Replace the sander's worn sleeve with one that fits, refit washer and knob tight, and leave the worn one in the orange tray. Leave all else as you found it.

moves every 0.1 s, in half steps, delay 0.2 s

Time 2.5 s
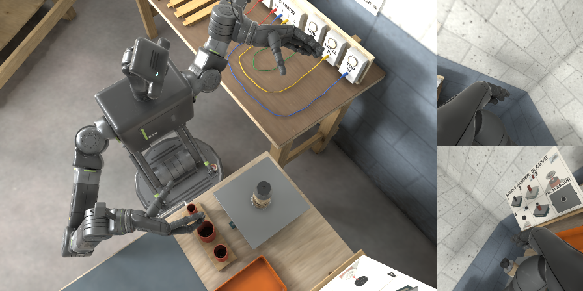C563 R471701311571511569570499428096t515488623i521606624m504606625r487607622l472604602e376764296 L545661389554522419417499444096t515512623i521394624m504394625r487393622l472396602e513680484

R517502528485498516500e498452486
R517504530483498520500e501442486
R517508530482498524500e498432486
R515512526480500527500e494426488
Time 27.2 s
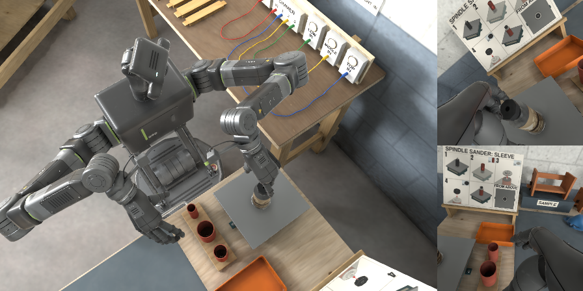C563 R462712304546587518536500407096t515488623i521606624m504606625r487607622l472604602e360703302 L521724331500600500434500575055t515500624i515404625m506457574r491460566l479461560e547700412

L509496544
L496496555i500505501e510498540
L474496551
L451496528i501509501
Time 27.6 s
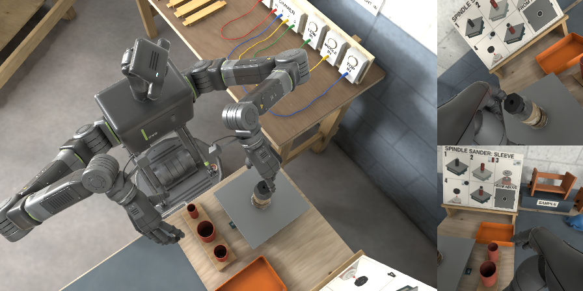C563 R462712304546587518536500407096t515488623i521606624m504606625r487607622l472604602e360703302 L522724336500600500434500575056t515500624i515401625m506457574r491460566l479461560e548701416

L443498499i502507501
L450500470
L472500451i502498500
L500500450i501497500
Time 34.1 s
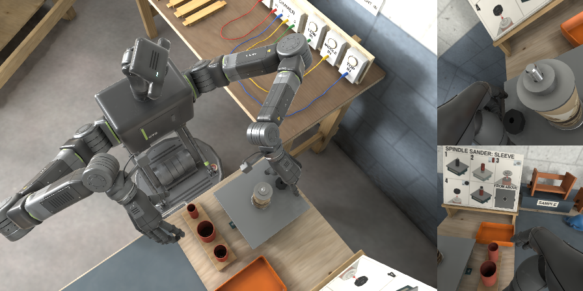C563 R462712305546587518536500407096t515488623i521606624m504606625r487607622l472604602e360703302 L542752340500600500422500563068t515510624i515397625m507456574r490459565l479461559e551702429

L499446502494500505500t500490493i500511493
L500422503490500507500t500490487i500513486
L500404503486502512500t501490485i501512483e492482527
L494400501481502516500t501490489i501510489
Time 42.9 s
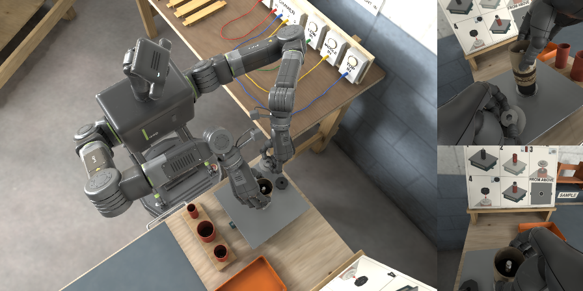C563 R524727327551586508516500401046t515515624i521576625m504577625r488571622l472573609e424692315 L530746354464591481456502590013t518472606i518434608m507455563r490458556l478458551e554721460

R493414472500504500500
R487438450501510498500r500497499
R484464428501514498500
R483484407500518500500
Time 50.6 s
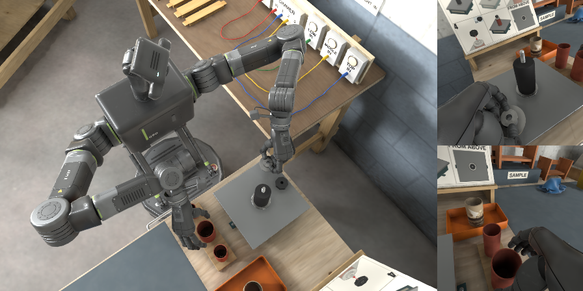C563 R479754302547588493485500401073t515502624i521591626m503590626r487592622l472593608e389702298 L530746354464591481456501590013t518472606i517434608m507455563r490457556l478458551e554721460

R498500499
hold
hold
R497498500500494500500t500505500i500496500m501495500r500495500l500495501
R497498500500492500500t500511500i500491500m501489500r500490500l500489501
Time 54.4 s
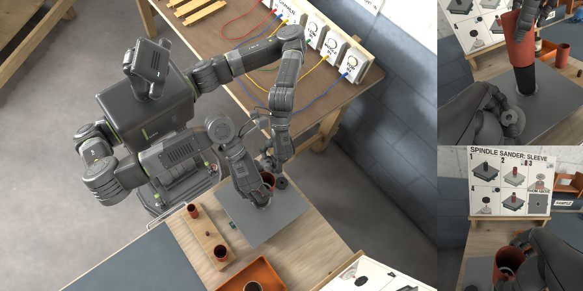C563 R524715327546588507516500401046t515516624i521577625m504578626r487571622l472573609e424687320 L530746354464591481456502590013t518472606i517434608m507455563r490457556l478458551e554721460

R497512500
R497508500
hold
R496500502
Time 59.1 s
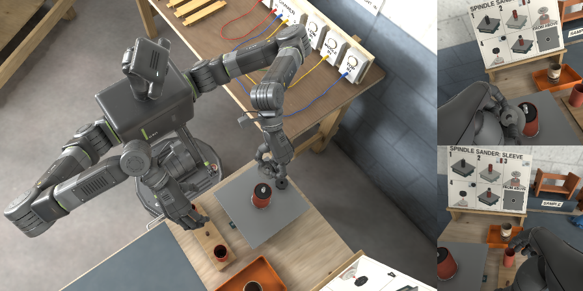C563 R474713310547587516532500405074t515502625i521591626m504591626r487592621l472593608e369697302 L526721334472591470429501571013t518472606i517434608m507455563r490457556l478458551e550699435

R461492488500496500500 L494512478500494500500
R482494497 L498510493
R494498501 L500508500497498500500
hold
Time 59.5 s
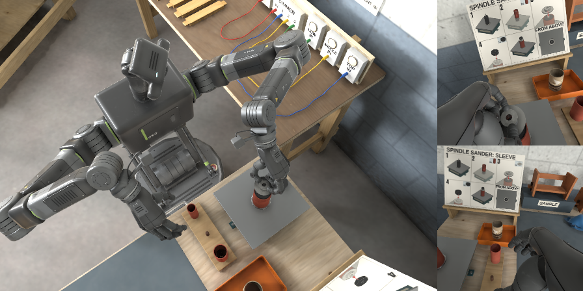C563 R463711305547586518536500407074t515502625i521591626m504591626r487592621l472593608e361702302 L524723327474592469425501566013t518472606i517434608m507455563r490457556l478458551e549697429

hold
hold
hold
hold
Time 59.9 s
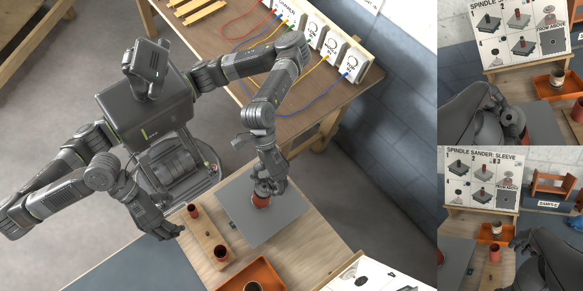C563 R463711305547587518536500407074t515502625i521591626m504591626r487592621l472593608e361702302 L524724326474591468425502566013t518472606i517434608m507455563r490457556l478458551e549698429

hold
R500498503 L500498503
hold
L499498504
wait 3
L499498502
L499500502
L499504502
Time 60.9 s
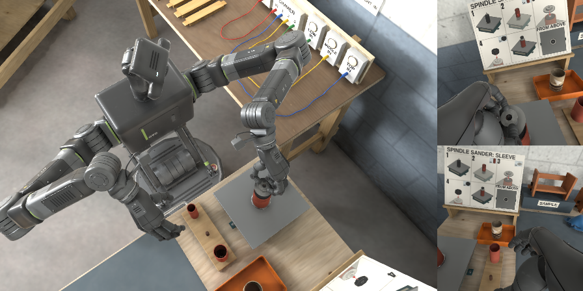C563 R463711305547587518536500407074t515502625i521591626m504591626r487592621l472593608e361702302 L524725327474591468425502566013t518472606i517434608m507455563r490457556l478458551e549698429

L498506503
L499508504
L500508503
L499508502
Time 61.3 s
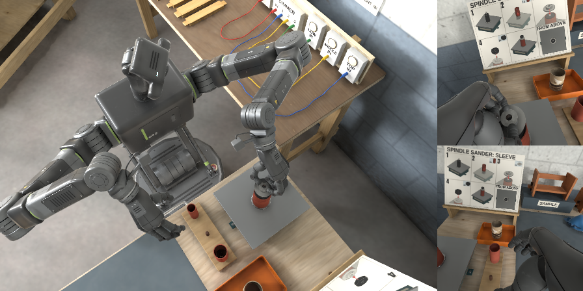C563 R463711305547587518536500407074t515502625i521591626m504591626r487592621l472593608e361702302 L524726327474591468425502566013t518472606i517434608m507455563r490457556l478458551e550698429

L499504502
L499500502
hold
hold
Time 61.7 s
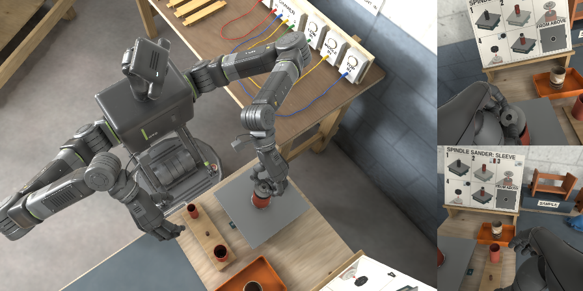C563 R463711305547587518536500407074t515502625i521591626m504591626r487592621l472593608e361702302 L524728327474591468425502566013t518472606i517434608m507455563r490457556l478458551e550699430

L499502502
L499506502
L499514502
L498518503
L498520503
L499516502
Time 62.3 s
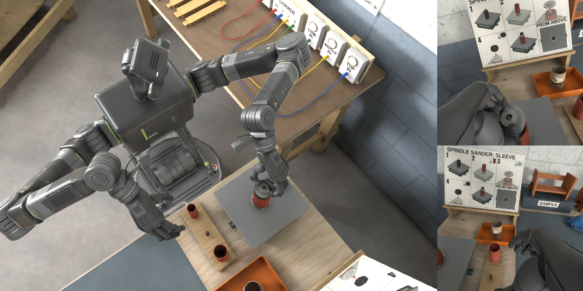C563 R463711305547587518536500407074t515502625i521591626m504591626r487592621l472593608e361702302 L524729327474591468425502566013t518472606i517434608m507455563r490457556l478458551e550700430

L499512502
L499506502
hold
hold
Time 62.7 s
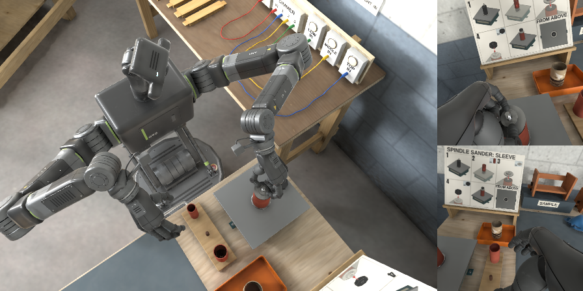C563 R463711305547587518536500407074t515502625i521591626m504591626r487592621l472593608e361702302 L524733327474591468425502566013t518472606i517434608m507455563r490457556l478458551e551702430

Lt500492497i501508497
Lt500497499i500503499
L499496502t500501500i500499500
L499494502t500502500
L499488502t500502500i500498500
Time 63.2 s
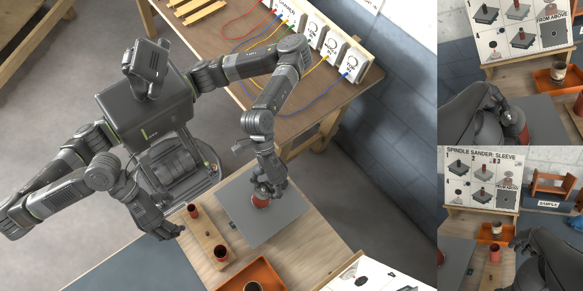C563 R463711305547587518536500407074t515502625i521591626m504591626r487592621l472593608e361702302 L524734327474591468425502566013t517472606i517434608m507455563r490457556l478458551e551702430

L499480504t500503500i500498500e494490501
L502466507503500500500t499505500i499494500m500500502r500501501l500501501e490480503
L512454511505500496500i499495499m500501506r500502504l500500503
L529450522510500493500r500501503l500501504
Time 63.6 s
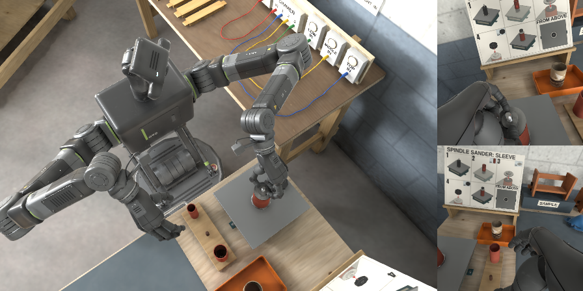C563 R463711305547587518536500407074t515502625i521591626m504591626r487592621l472593608e361702302 L524732327474591468425502566017t517475606i517431608m507455563r490457556l478458551e551701430

L545460534515498486500t500501500m500500506r500501506l501503504
L557482543520496483500m500500505r500501505l501502504
L562510547526496479500m500500504r500501505l501501504
L554542538526498479500m500500503r500500502l500500502
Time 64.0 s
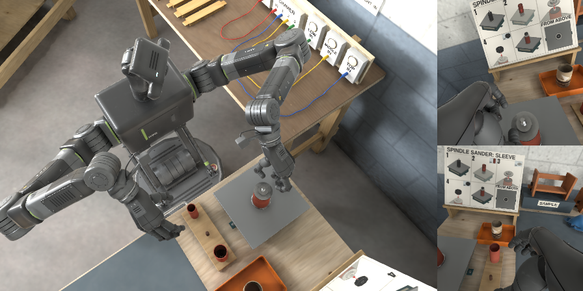C563 R463711305547587518536500407074t515502625i521591626m504591626r487592621l472593608e361702302 L531723332480595476424501565023t516479606i516426608m507456570r490459562l478461556e549697432

L538564526524498481500r500500502l500500502e503506500
L518578513520498483500e501504488
L504574505516498485500
L496560502513498490500
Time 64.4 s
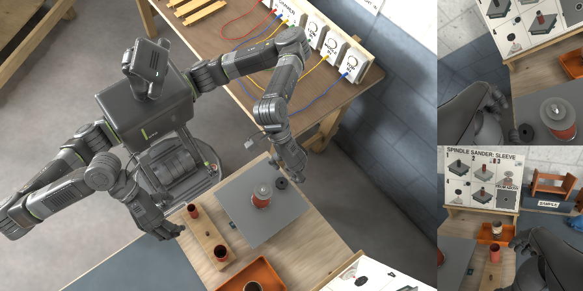C563 R463711305547587518536500407074t515502625i521591626m504591626r487592621l472593608e361702302 L541731339492599490423500564023t517479606i516426608m507456574r490460565l478461559e550699433

L496540502
L497516500502500497500
hold
L499498502
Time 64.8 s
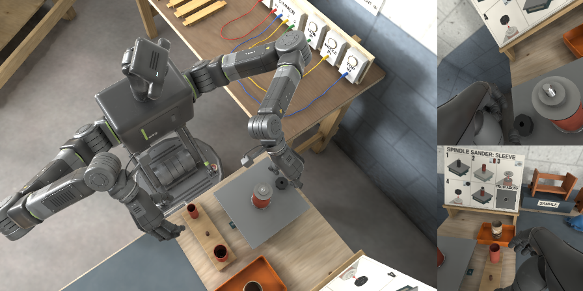C563 R463711305547587518536500407074t515502625i521591626m504591626r487592621l472593608e361702302 L542743340499600500422500563023t517479606i516426608m507456574r490460566l478461560e550700430

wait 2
Lt500501501i500499502
Lt501505508i499493510
Lt503516516i498481516
Lt501526515i499475513
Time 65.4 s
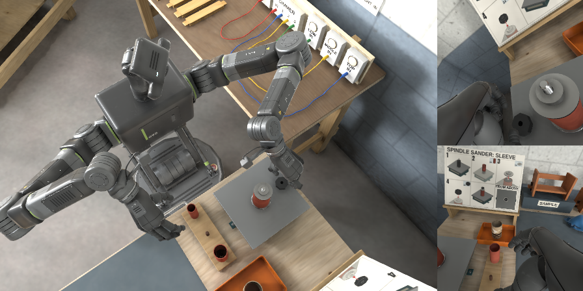C563 R463711305547587518536500407074t515502625i521591626m504591626r487592621l472593608e361702302 L542744340500600500423500563024t517479607i516426608m507456574r490460566l478461560e550700430

Lt498526507i501481505
Lt498515501i501489500
Lt497506499
Lt499503500
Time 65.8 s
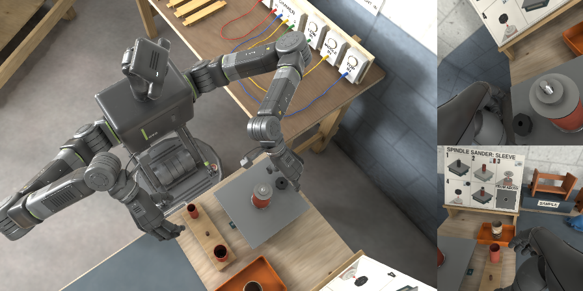C563 R463711305547587518536500407074t515502625i521591626m504591626r487592621l472593608e361702302 L542744340500600500423500563063t518505624i515399625m507456574r490460566l478461560e550700430

Lt499502500
hold
L499500502t500490502i500509502
L499506502t500488502i500515502
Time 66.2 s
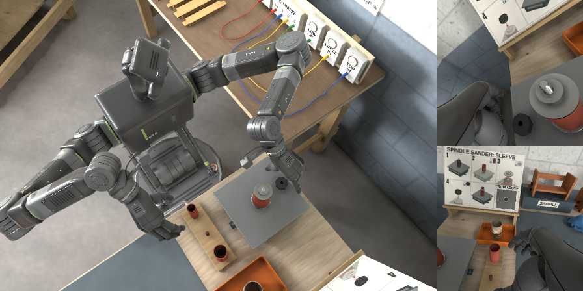C563 R463711305547587518536500407074t515502625i521591626m504591626r487592621l472593608e361702302 L542744340500600500423500563072t515512623i515395624m507456574r490460566l478461560e550700430

L498512503500502500500t500486501i500515501
L499520504i500511500
L499524504500502500500i500509500
L499526504500502500500i500504500
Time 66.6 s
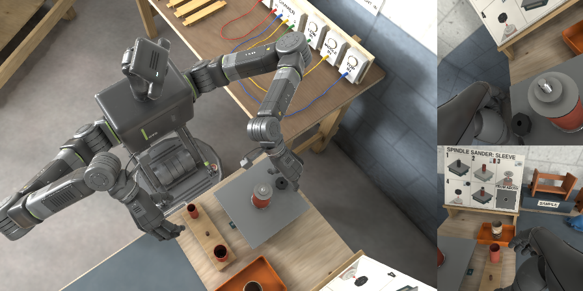C563 R463711305547587518536500407074t515502625i521591626m504591626r487592621l472593608e361702302 L542746340500600500423500564054t515502625i515409626m507456574r490460566l478461560e551701430

L499522502t500498498i500503500
L499514502500502500500t500493499
L499506502t500497500i500505499r500500499
L499502502i499500500r501500500
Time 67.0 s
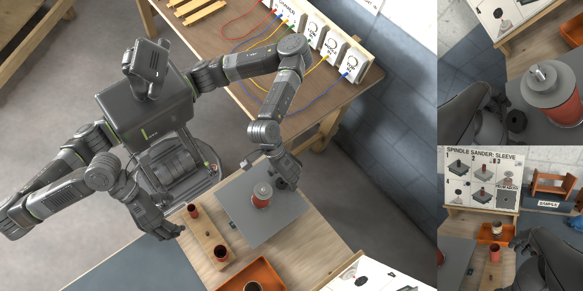C563 R463711305547587518536500407074t515502625i521591626m504591626r487592621l472593608e361702302 L542751340500600500424500565044t515495625i515417626m507456574r490460566l478461560e552703430

Lt500499500i500501500r501500500
Lt500497500i500498500r500500501
Lr499500500
Li500502500
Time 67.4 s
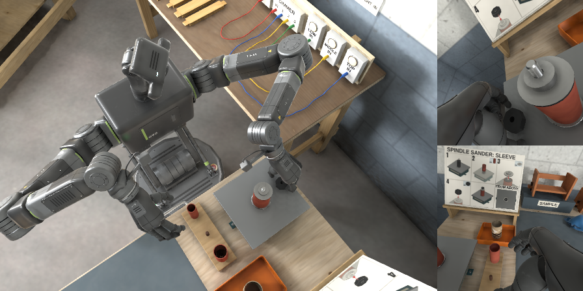C563 R463711305547587518536500407074t515502625i521591626m504591626r487592621l472593608e361702302 L542752340500600500424500565039t515491624i515419625m507456574r491460566l478461560e552704430

L499498502500504500500t500494500i500508500
L499498502500508500500t500489500i500512500
Lt500489500i500505500
L499496502t500491500i500505500
L499492502t500493498i501510498m500500499r500500499l501500499
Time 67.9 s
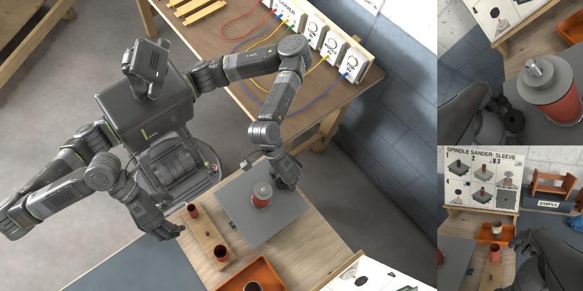C563 R463711305547587518536500407074t515502625i521591626m504591626r487592621l472593608e361702302 L542752340500600500426500567028t515484625i515426625m507456574r490460566l478461560e552704431

L499484502t502478494i504527492m500500497r500500497l501500498e496490505
L499466502t504463485i507540482l501500497e493484502
L499446502t504461485m500500497r500500497e490478503
L499422502i506537483m500500497r500500497l501500497e486470502
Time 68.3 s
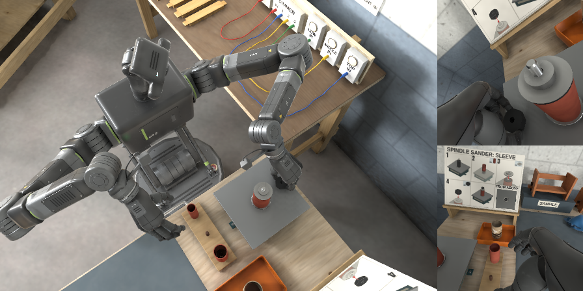C563 R463711305547587518536500407074t515502625i521591626m504591626r487592621l472593608e361702302 L542751340500600500427500568021t515479624i516430625m507456573r490460565l479461559e552703431

L499404502t503466488i506534486m500500497r500500497
L496392499500502500500t502471490i505530489m500500497r500500497l500500498
L492394497t501478494i503523493m500500497r500499497l500500498
L481410488500504500500t501484496i503517496m500500497l500499498
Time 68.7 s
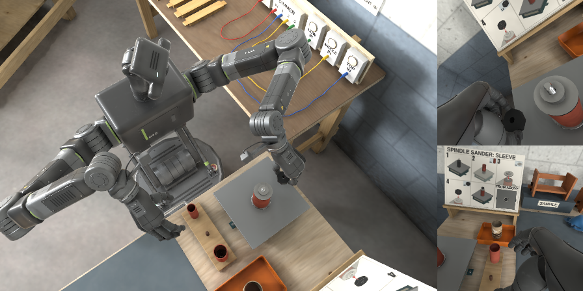C563 R463711305547587518536500407074t515502625i521591626m504591626r487592621l472593608e361702302 L542737340500600500426500568020t516478624i515431625m507456569r490460561l479461555e549698432

L470432480500504500500t500489498i502513498m500500497r500499498l500499498e473464472
L453456469500508500500t500492499i502510498m500500497r500499498l500499498e472466464
L442478461500510500500t500493499m500499498
L441496458498510499500i501508498r500499499l500499499
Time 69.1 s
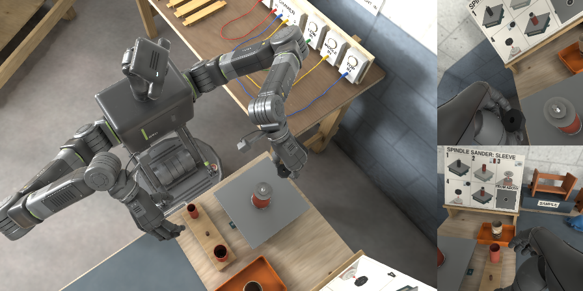C563 R463711305547587518536500407074t515502625i521591626m504591626r487592621l472593608e361702302 L539719338500600500428500570021t515479624i515430625m507456565r490459558l479460553e545691428

L449506464500508500500t501488498i501510498r499498499
L462510474500506500500t501483496i502515496
L476512485500504500500t502480495i503518495
L489510494
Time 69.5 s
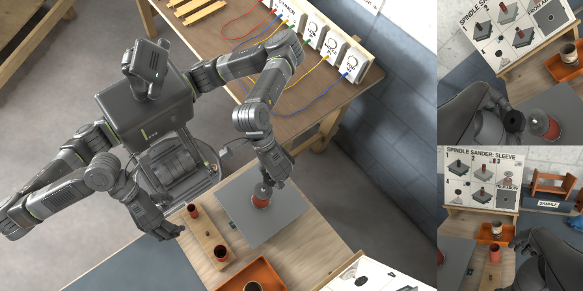C563 R463711305547587518536500407074t515502625i521591626m504591626r487592621l472593608e361702302 L527718329500600501433500574022t515480624i515431625m507455563r490458556l478459551e540687418

L494508501t502480495i503520494
Lt501480495
hold
hold
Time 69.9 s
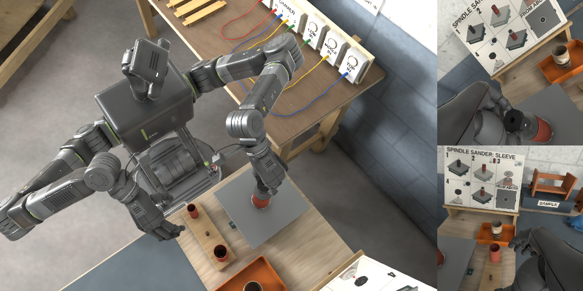C563 R463711305547587518536500407074t515502625i521591626m504591626r487592621l472593608e361702302 L524720327500600501434500575021t515479624i515431625m507455563r490457556l478459551e540688417

L502498501t502480495
hold
L502500501
L502502501
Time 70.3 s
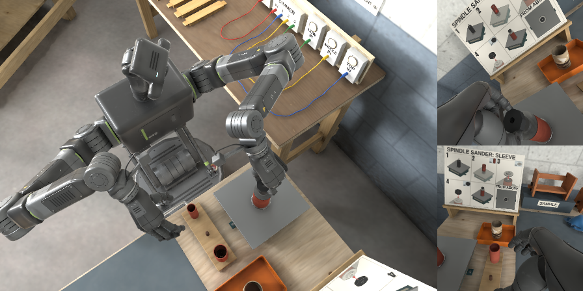C563 R463711305547587518536500407074t515502625i521591626m504591626r487592621l472593608e361702302 L525720327500600500434500575021t515479624i515431625m507455563r490457556l478459551e540688417

L502506501
L500508503
L500510503
L500510503
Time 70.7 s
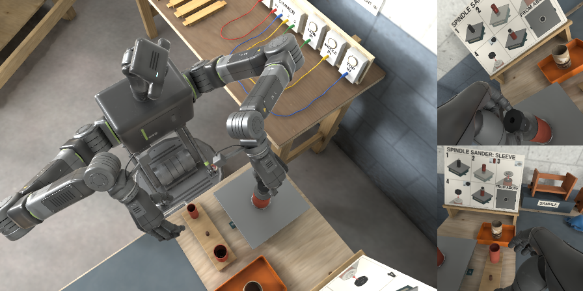C563 R463711305547587518536500407074t515502625i521591626m504591626r487592621l472593608e361702302 L525721327500600500434500575021t515479624i515431625m507455563r490457556l478459551e541688417

L499508502e500500503
L499506502e500498503
L499504502499516502500e508508509
L499502502499550502500
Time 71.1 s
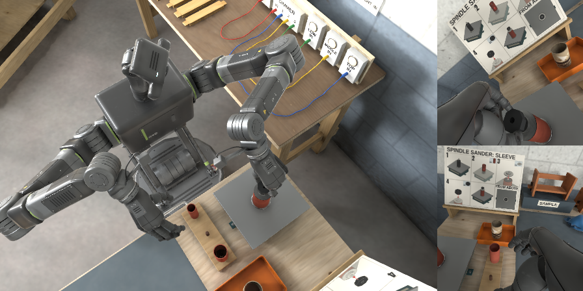C563 R463711305547587518536500407074t515502625i521591626m504591626r487592621l472593608e361702302 L525723327500600500434500575021t515479624i515431625m507455563r490457556l478459551e541689417

R500498503 L500500503500584500500
L500498503500606500500e542560521
L500498503500598500500
L500498503499558502500
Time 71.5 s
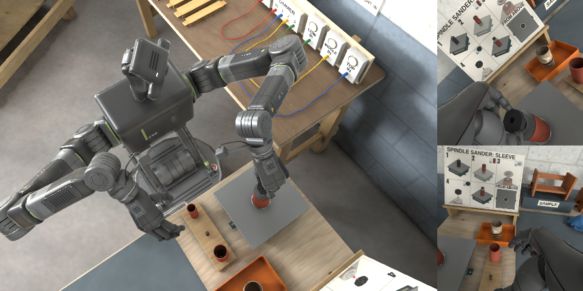C563 R463711305547587518536500407074t515502625i521591626m504591626r487592621l472593608e361702302 L525724327500600500459500591021t515479624i515431625m507455563r490457556l478459551e545694420

hold
hold
hold
hold
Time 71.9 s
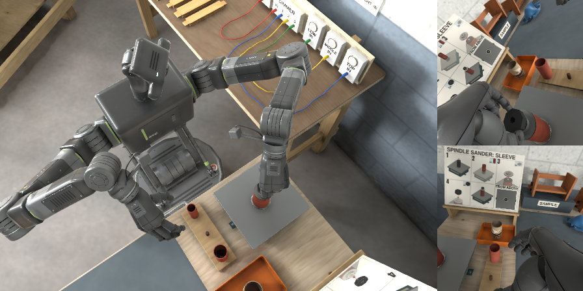C563 R463711305547587518536500407074t515502625i521591626m504591626r487592621l472593608e361702302 L525724327500600500504500600021t517479624i515431625m507455563r490457556l478459551e550701421

L498498506t500482496i502518495
L496498512t500493499i501508499
L483498532t500501500i501500500
L469498554t501502500i501500500
L467498570t501505500i501504499e507500548
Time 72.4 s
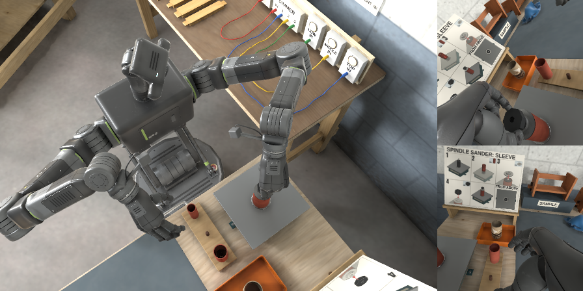C563 R463711305547587518536500407074t515502625i521591626m504591626r487592621l472593608e361702302 L525724327500600500503500600021t516477624i515428626m507455563r490457556l478459551e550701422

L481500576t500504500i500510499e507504553
L512500567t500505500i499509499m500500501e509510552
L537500548t499510500i499495499m500501505r500500503l501502503
L550500517t499514500i500486500m500500506r500501504l501502505
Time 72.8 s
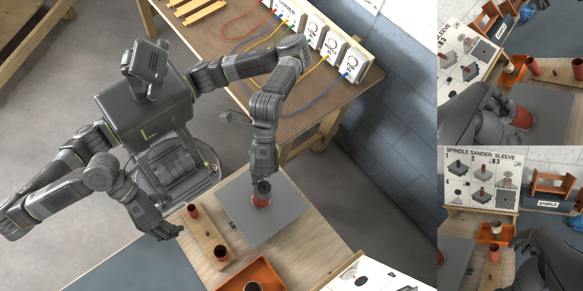C563 R462711305547587518536500407074t515502625i521591626m504591626r487592621l472593608e361702302 L519724340500600500503500600026t517481624i515426626m507455563r490457556l478459551e551701430

L550500490t499516500i500483500m499500506r500502507l500501504
L535498464t499510500m499500506l500500502
L511496448m500501505r500500503l500500502
L479498449i500491499r500500502
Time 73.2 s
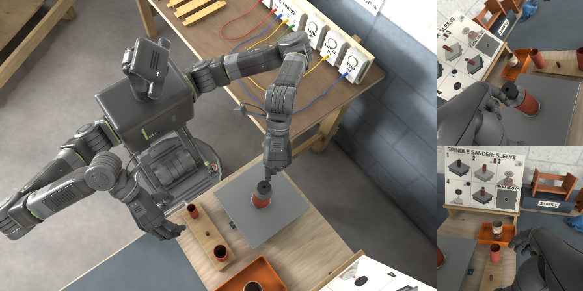C563 R463711305546587518536500407074t515502625i521591626m504591626r487592621l472593608e361702302 L530724341499600500503500600049t515499624i515414626m506456571r490459563l478460556e553705434

L452498461i501491499r500500502l501500502e488480463
L437498490i502493499e489480484
L440496523i503498500r500501501l500500502
L462496547i503502501
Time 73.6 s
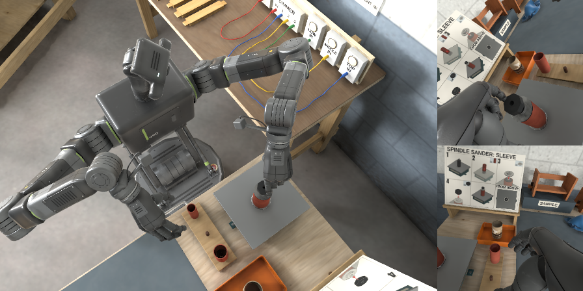C563 R464711305546587518536500407074t515502625i521591626m504591626r487592621l472593608e361702302 L526724333499600500503500600055t515500624i513403624m507456574r490459565l478461558e551703428

L492496557i502505501l500500501
L525498549i501507502
L549500532i499509502
L560500500i496508501
